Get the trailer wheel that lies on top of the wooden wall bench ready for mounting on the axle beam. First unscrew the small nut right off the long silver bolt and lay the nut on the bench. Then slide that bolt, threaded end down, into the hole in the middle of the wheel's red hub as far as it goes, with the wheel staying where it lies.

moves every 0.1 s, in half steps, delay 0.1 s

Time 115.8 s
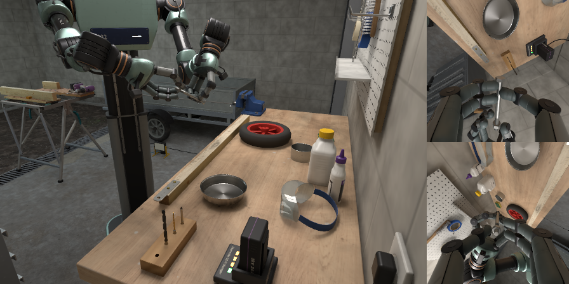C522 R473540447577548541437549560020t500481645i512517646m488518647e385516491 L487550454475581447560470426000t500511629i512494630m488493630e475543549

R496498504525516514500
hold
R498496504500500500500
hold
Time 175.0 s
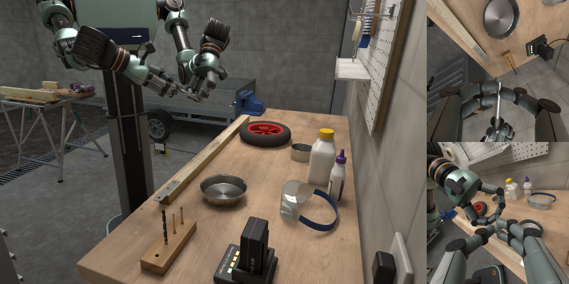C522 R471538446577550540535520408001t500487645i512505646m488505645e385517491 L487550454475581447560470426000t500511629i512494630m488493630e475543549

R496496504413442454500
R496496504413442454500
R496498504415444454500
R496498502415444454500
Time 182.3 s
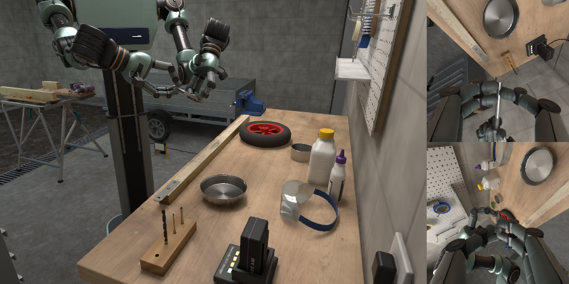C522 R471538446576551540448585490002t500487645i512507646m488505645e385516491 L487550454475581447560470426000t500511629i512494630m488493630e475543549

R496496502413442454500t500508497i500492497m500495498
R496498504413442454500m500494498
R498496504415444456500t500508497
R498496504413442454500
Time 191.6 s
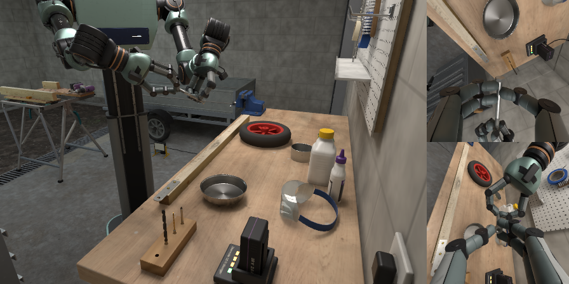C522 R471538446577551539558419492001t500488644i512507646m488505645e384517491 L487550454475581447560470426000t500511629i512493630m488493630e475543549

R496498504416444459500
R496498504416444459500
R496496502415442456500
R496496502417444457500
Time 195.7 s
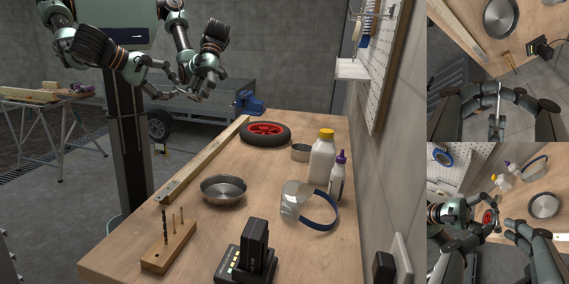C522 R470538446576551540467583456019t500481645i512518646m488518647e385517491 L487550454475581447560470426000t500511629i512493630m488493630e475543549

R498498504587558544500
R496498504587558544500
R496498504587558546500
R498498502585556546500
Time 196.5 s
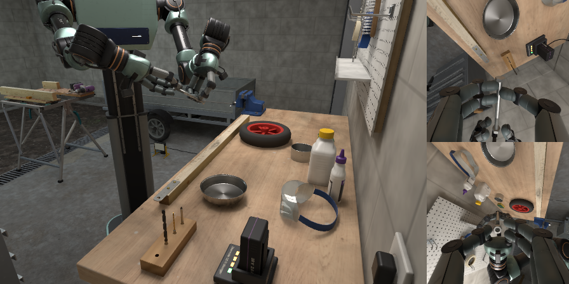C522 R470538446576551540440532573019t500481645i512518646m488518647e384516491 L487550454475581447560470426000t500511629i512493630m488493630e475543549

hold
Rt500501500i500499500m500498500
R496498504498498498500t500504500i500496500m500495500
R496498504496498498500m500495500
Rt500504500i500496500m500495500
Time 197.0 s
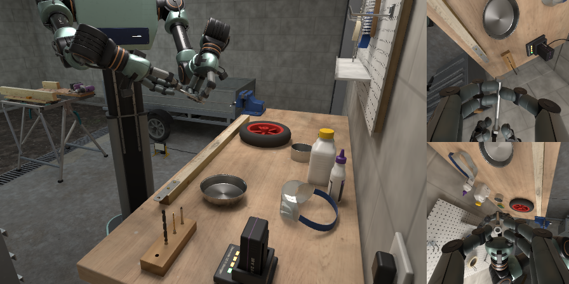C522 R470538446576551540440533573015t500483645i512516646m488516647e384516491 L487550454475581447560470426000t500511629i512493630m488493630e475543549

Rt500499500i500496500m500495500
R498496504498498498500t500499500i500496500m500495500
R498496504496498498500i500496500m500495500
R498498502496498498500i500496500m500495500
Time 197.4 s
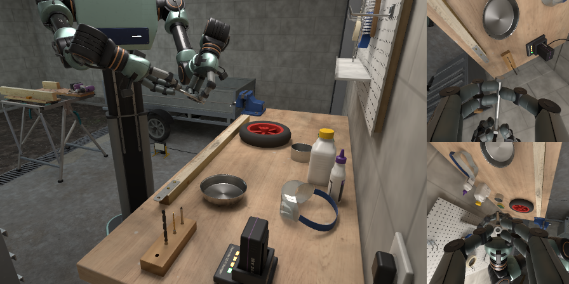C522 R470538446576551540439535571010t500484646i512511646m488510647e384517491 L487550455475581447560470426000t500511629i512493630m488493630e475543549

R498498504494496498500i500496500m500495500
R496498504486490493500i500496500m500499500
R498498504457472477500i500501500m500499499
R498496502430454463500t500505498i500498499m500496498
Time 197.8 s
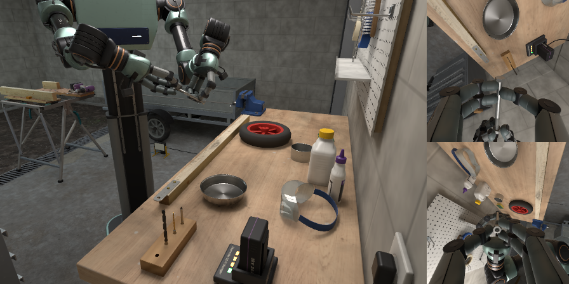C522 R470538446576551540437544564007t500483646i512508647m488507647e384516491 L487550454475581447560470426000t500511629i512493630m488493630e475543549

R498496504417444457500t500509497i500495498m500493497
R496498504415444454500t500511496i500492497m500491497
R496498504413442454500i500491496
R496498502413442454500m500493497
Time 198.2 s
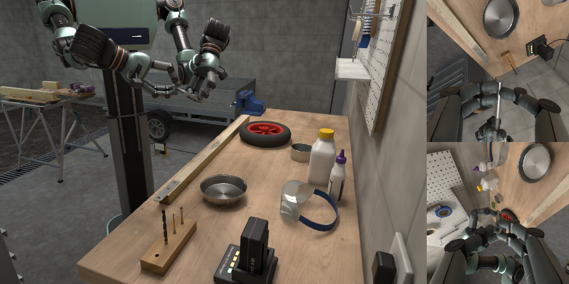C522 R470538446576551540446584496001t500487645i512507646m488504646e384516491 L487550454475581447560470426000t500511629i512493630m488493630e475543549

R498496502413442454500t500509497
R496496502413444454500
R496496504415444454500
R496498504413442454500
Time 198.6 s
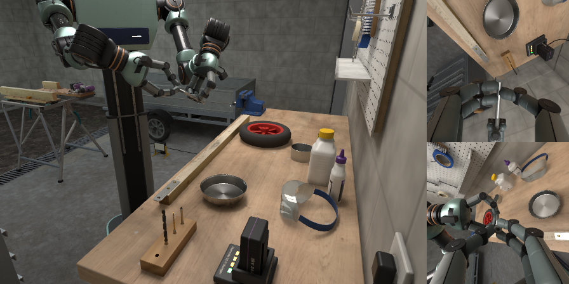C522 R470538446576551540492569428001t500487645i512506646m488504646e384516491 L487550454475581447560470426000t500511629i512493630m488493630e475543549

R498498504413442454500
R498498504415442456500
R496496504415444456500
R496496504415444454500
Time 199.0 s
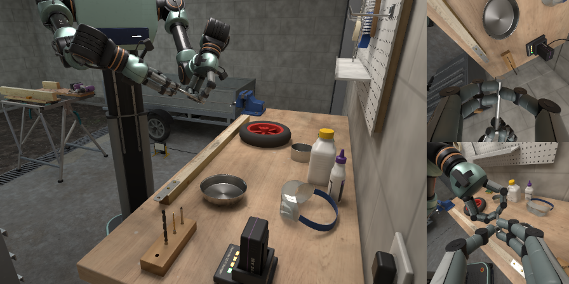C522 R470538446576551540543506410001t500487645i512506646m488504646e384516491 L487550454475581447560470426000t500511629i512493630m488493630e475543549

R498498504415442454500
R496496502413442454500
R496496502415444456500
R496498504413442454500
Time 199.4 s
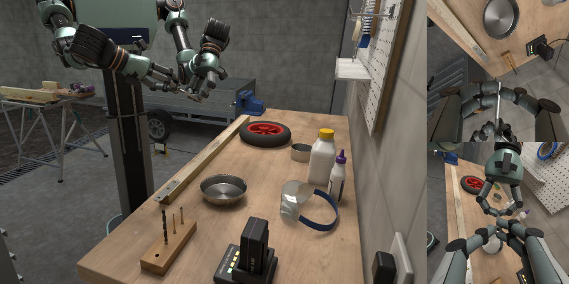C522 R470538446576551540565440453001t500487645i512506646m488504646e384516491 L487550454475581447560470426000t500511629i512493630m488493630e475543549

R498498504413442454500
R496498504415444456500
R496496504415442456500
R496496504415442456500
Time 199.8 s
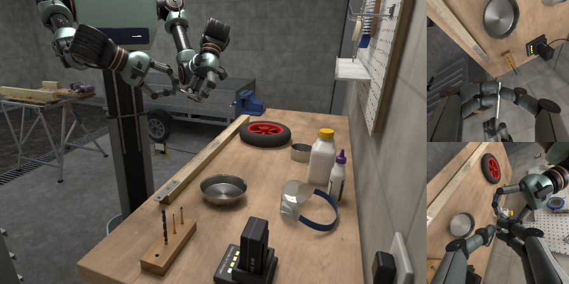C522 R470538446576551540542414529001t500487645i512506646m488504646e384516491 L487550454475581447560470426000t500511629i512494630m488493630e475543549

R496496502413442454500
R496498504413442454500
R496498504415444454500
R498498504415444456500
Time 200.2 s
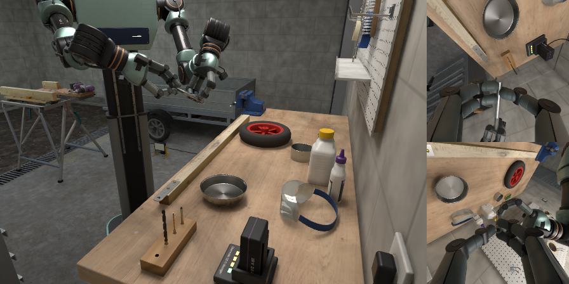C522 R470538446576551540490448585001t500487645i512506646m488504646e384517491 L487550454475581447560470426000t500511629i512494630m488493630e475543549

R496498502415444456500
R496496504438458468500
R496498504475484486500
hold
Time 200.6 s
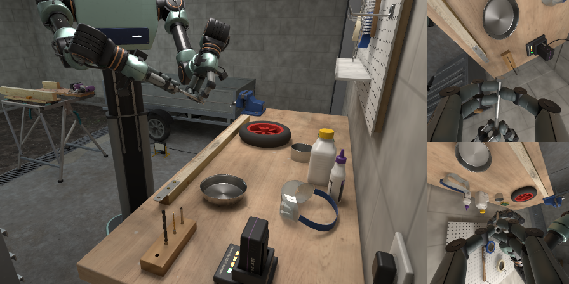C522 R470538446576551540453501588001t500487645i512506646m488504646e384517491 L487550454475581447560470426000t500511629i512494630m488493630e475543549

R498498502500500500500
hold
hold
R496496504t500508497m500494498
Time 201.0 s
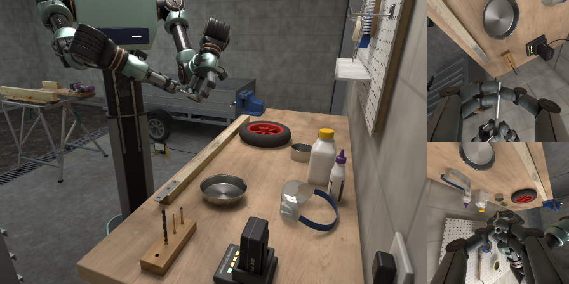C522 R470538446576551540453502588001t500487645i512506646m488504646e384516491 L487550454475581447560470426000t500511629i512493630m488493630e475543549

R496496504502502502500t500504499i500497499m500497499
R496498504504502502500t500499500i500501500m500501500
R498498504504502502500t500498500i500502500m500502500
R498498504508506503500t500497500i500503500m500503500
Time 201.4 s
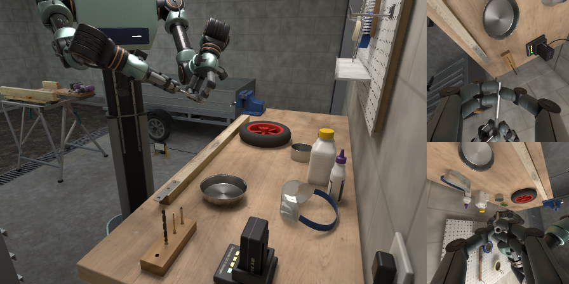C522 R470538446576551540453500589003t500486645i512508646m488505647e384516491 L487550454475581447560470426000t500511629i512494630m488493630e475543549

R498498504518512507500t500496500i500504500m500504500
R496498504543528523500t500494500i500509500m500512500
R496496504570546539500t500496500m500514500
R498496504585556544500t500499500i500506501m500509500
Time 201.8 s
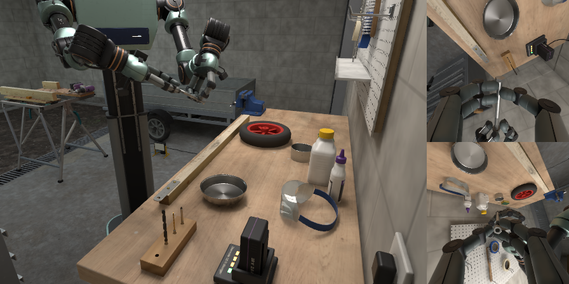C522 R470538446576551540470473591015t500481645i512513646m488512646e384516491 L487550454475581447560470426000t500511629i512493630m488493630e475543549

R498496504585558544500t500501500
R498498502585558546500
R498498504585556544500m500499500
R498498504587558544500
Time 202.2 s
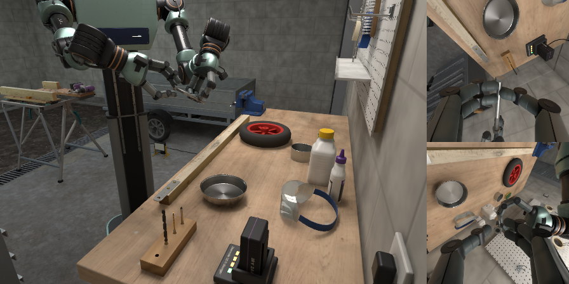C522 R470538446576551540523421557020t500481645i512518647m488518646e384516491 L487550454475581447560470426000t500511629i512493630m488493630e475543549

R496498504587558546500
R496498504587558546500
R498496504585558544500
R498498502585556544500
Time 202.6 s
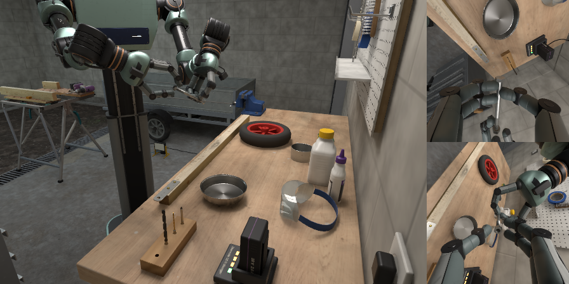C522 R470538446576551540561423482019t500481645i512518647m488517646e384517491 L487550454475581447560470426000t500511629i512493630m488493630e475543549

R498498504587556544500
R496496504585558546500
R496498504587558546500
R498498504585556544500
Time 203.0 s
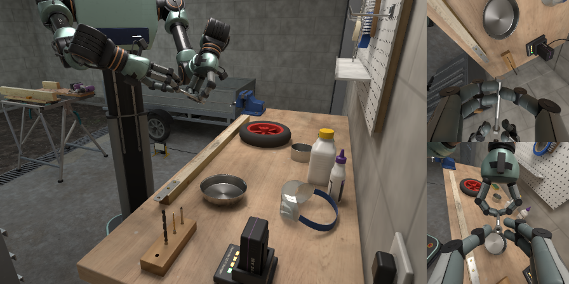C522 R470538446576551540557477421019t500481645i512518647m488517646e384516491 L487550454475581447560470426000t500511629i512493630m488493630e475543549

R498498502587558546500
R498496504587558546500
R498496504583556543500
R498498504583556543500
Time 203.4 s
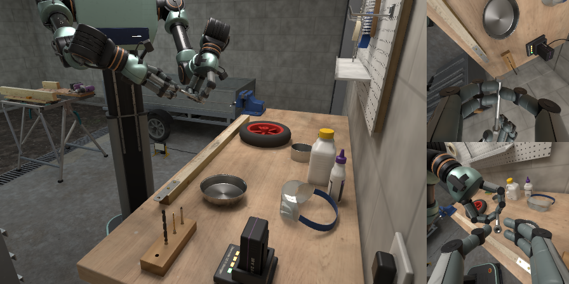C522 R470538446576551540514548413019t500481645i512518647m488517646e384516491 L487550454475581447560470426000t500511629i512493630m488493630e475543549

R496498504587558546500
R496498504587558546500
R496498504585558546500
R498498504585558544500
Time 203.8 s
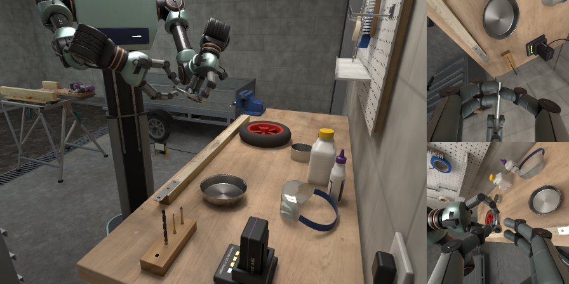C522 R470538446576551540461585465019t500481645i512518647m488517646e384516491 L487550454475581447560470426000t500511629i512493630m488493630e475543549

R498496504587558544500
R498496504583556543500
R498498502587558546500
R498498504583556543500
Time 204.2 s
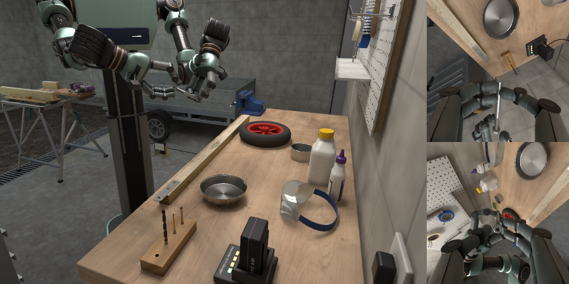C522 R470538446576551540436565541019t500481645i512518647m488517646e384517491 L487550454475581447560470426000t500511629i512493630m488493630e475543549

R496498504560540532500
R496498504527518514500
hold
hold
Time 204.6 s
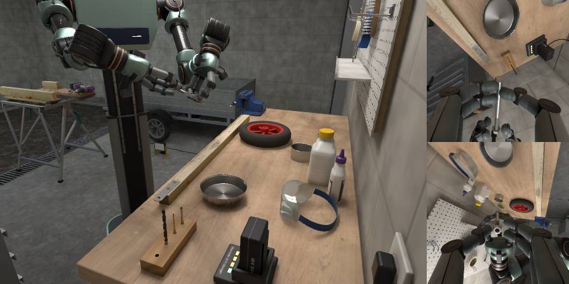C522 R470538446576551540440532574019t500481645i512518647m488517646e384517491 L487550454475581447560470426000t500511629i512493630m488493630e475543549

R498496504498498500500t500501500i500498500m500499500
Rt500505500i500495500m500496500
R500496504498498498500i500495500
Rt500505500i500494500m500495500
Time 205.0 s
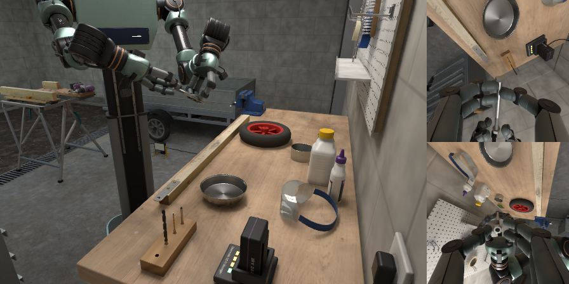C522 R470538446576551540440533573015t500483645i512515647m488516646e384516491 L487550454475581447560470426000t500511629i512493630m488493630e475543549

R498496504496498500500t500505500i500494500m500495500
Rt500499500i500494500m500495500
R498498504498498498500i500494500m500495500
R498498504498498498500i500500499m500495500
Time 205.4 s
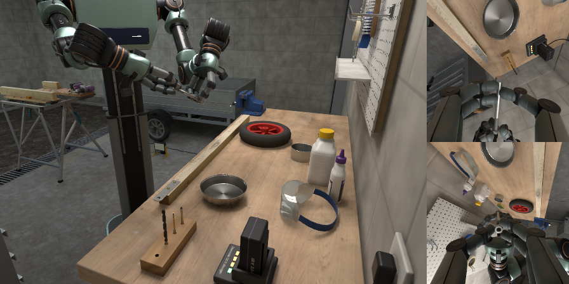C522 R470537446576551540439534572007t500485646i512509647m488510647e384516491 L487550455475581447560470426000t500511629i512493630m488493630e475543549

R496498502494498496500m500495500
R498496504484492493500t500503499i500497499m500499499
R498498504457472479500t500506498i500493498m500498498
R498496504430454463500
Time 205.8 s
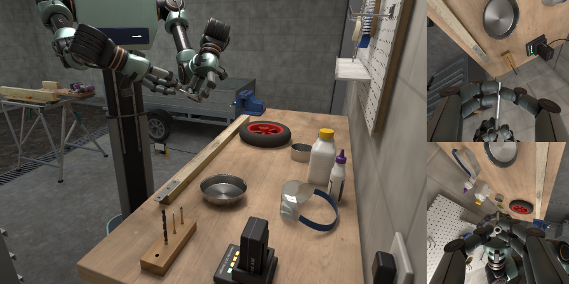C522 R470537446576551540437545563005t500485645i512508646m488507646e385516491 L487550454475581447560470426000t500511629i512493630m488493630e475543549

R496496504420446459500t500506498m500497499
R496498504417444457500t500506498i500495498m500497499
R496498502417444457500t500507498i500494498m500496499
R496498502417446457500t500508497i500492497m500496498
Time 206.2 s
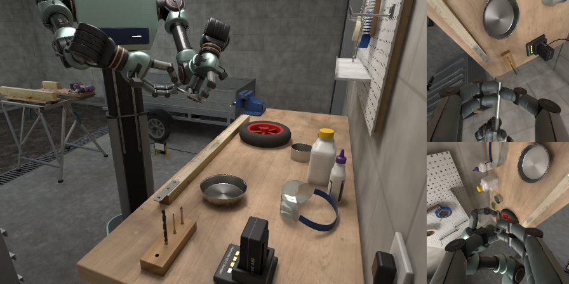C522 R470538446576551540445584498002t500487645i512507646m488506646e384516491 L487550454475581447560470426000t500511629i512493630m488493630e475543549

R498496504415444456500m500495498
R498498504417444457500t500509496i500491496
R496498504415444456500i500491496m500494498
R496498502415444456500t500509496
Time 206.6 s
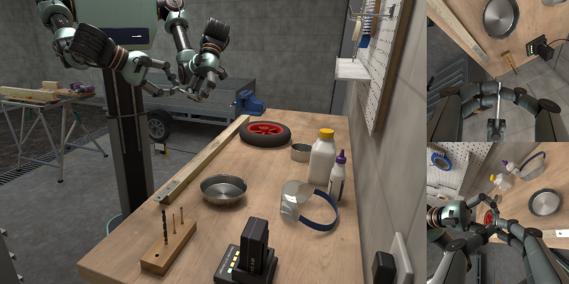C522 R470538446576551540488571431001t500487645i512506646m488505645e384517491 L487550454475581447560470426000t500511629i512493630m488493630e475543549

R498496504415444456500
R496496504417444457500
R496498504415442456500
R498498502417444457500
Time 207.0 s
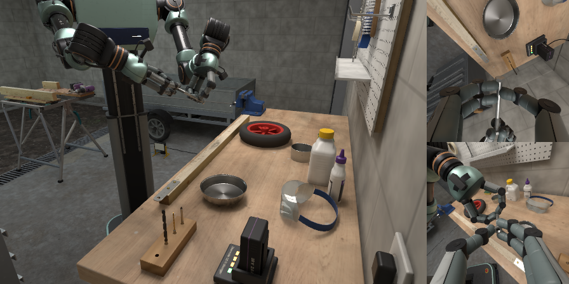C522 R470538446576551539539512409001t500488645i512506646m488505646e384517491 L487550454475581447560470426000t500511629i512493630m488493630e475543549

R498498502417444457500
R496496504415444456500
R496496504415444456500
R496498504417444457500
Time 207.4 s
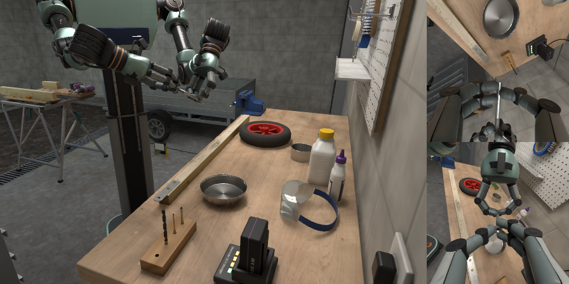C522 R470538446577551539564445446001t500487645i512506646m488505646e384517491 L487550454475581447560470426000t500511629i512493630m488493630e475543549

R496498504415442456500
R498498504417444457500
R498496502415444456500
R496496502417446457500
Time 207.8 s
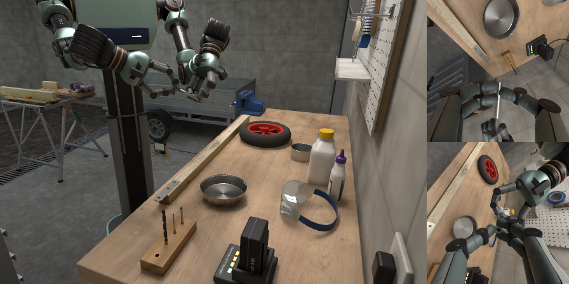C522 R470538446577550540546414520001t500487645i512506646m488505646e384517491 L487550455475581447560470426000t500511629i512493630m488493630e475543549

R496496504417444457500
R496498504415444456500
R498496504415444456500
R498496504417446457500
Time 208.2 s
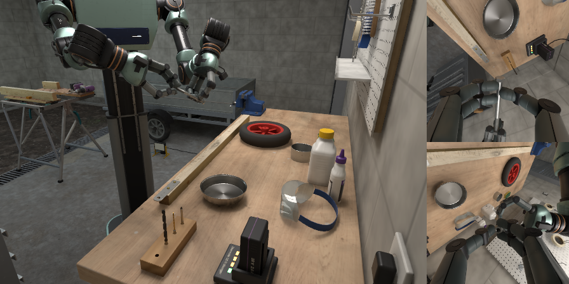C522 R470538446577550540499439579001t500487645i512506646m488505646e384516491 L487550454475581447560470426000t500511629i512494630m488493630e475543549

R496498504415444456500
R496498504422450461500
R496498502450468475500i500490496m500496498
hold
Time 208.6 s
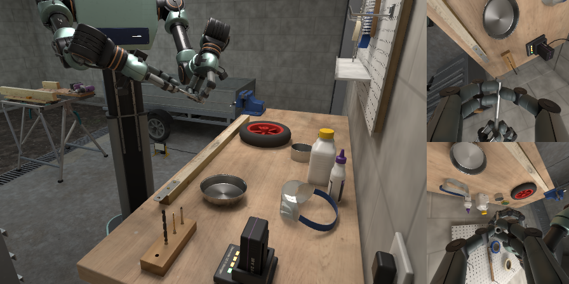C522 R470538446576551540455499589001t500487645i512506646m488505646e384517491 L487550454475581447560470426000t500511629i512494630m488493630e475543549

R498496504498498498500t500508497i500491497m500497499
R498496504500500500500t500506498i500493497m500498499
Rt500505498i500495497
Rt500502499i500498499m500499500
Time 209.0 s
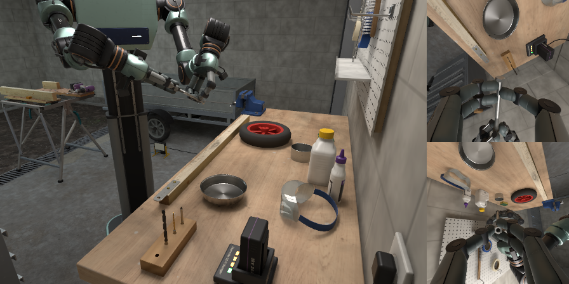C522 R470537446576551540453502588001t500487645i512505647m488505646e384516491 L487550454475581447560470426000t500511629i512493630m488493630e475543549

R496498504502500500500t500500499i500501500m500501500
R496498504504502502500t500498500i500502500m500502500
R498498502504504502500t500497500i500503500m500504500
R498498504508506505500t500496500i500504500m500505500
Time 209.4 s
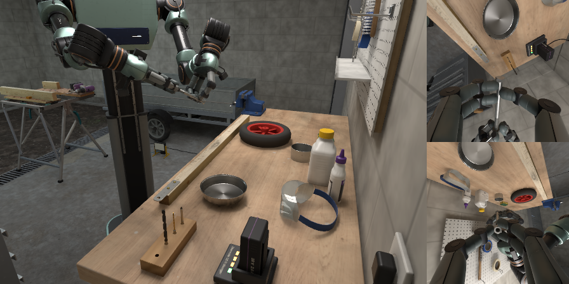C522 R470538446576551540454500589005t500485645i512507647m488507646e384516491 L487550454475581447560470426000t500511629i512493630m488493630e475543549

R498498504517510509500t500494500i500511500m500511500
R498496504543528523500t500498500
R496496504570548537500i500507500m500507501
R496498504584556541500m500503501
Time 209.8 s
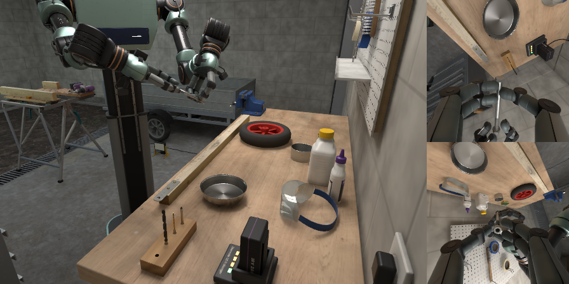C522 R470537446576551540470473592019t500480645i512517647m488516646e384516491 L487550454475581447560470426000t500511629i512493630m488493630e475543549

R498498504587558544500
R498498502587558546500
R498498504585556544500
R498498504585556544500
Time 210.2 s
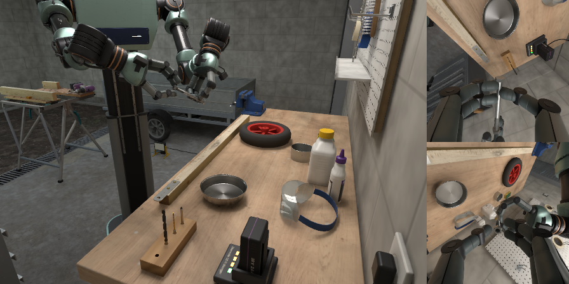C522 R470538445576551540523421557020t500481645i512518647m488518647e384517491 L487550454475581447560470426000t500511629i512493630m488493630e475543549

R496498504587558544500
R496496504587558544500
R496498504585556544500
R498498504585556544500
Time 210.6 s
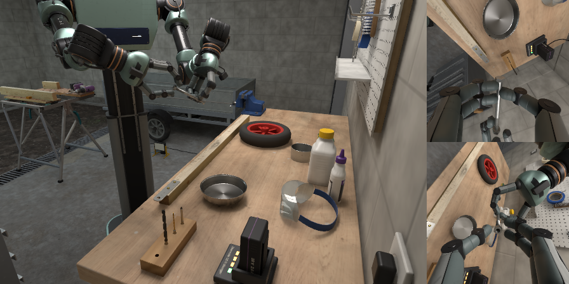C522 R470537446577550540560422482020t500481645i512518647m488518647e384517491 L487550454475581447560470426000t500511629i512493630m488493630e475543549

R498498504585556544500
R498498504587558546500
R498496504587558546500
R498496504585556544500
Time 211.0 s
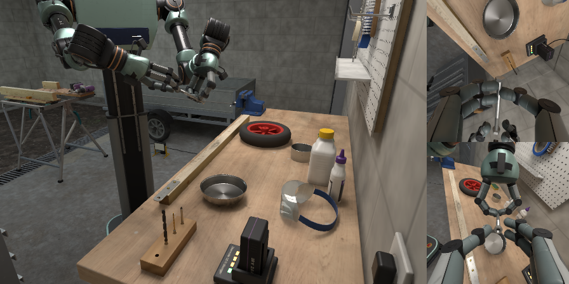C522 R470538446577551539556477420020t500481645i512518647m488518647e384517491 L487550454475581447560470426000t500511629i512493630m488493630e475543549

R496498504585556544500
R496498502587558544500
R498498502585558544500
R498498504587558546500
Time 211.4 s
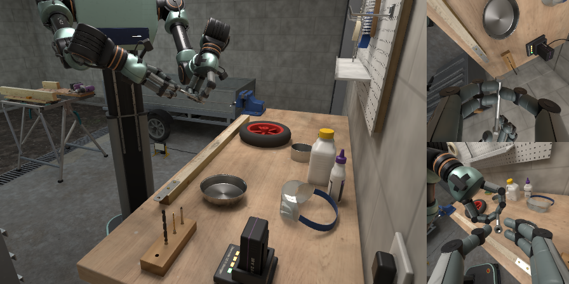C522 R470537445577551539513547413020t500481645i512518647m488518647e384517491 L487550454475581447560470426000t500511629i512493630m488493630e475543549

R498496504585556544500
R498496504585556544500
R496498504585558544500
R496498504583556543500
